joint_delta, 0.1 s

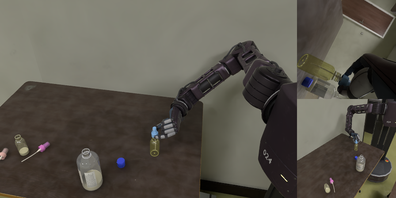R joints 107 119 -146 117 1 40 -28, 323 -312 99, 97 11 -23, -9 99 12, 9, tips 12 25 104, 13 56 105, 5 38 53, -9 36 47, -18 35 43. Torso joints 590. Camera 495 290 731, -19 -77 -61, -97 24 0

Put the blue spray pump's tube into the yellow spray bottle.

R492489497494533512483491t501510497i501489497m500500500r500500500l500500500 T499
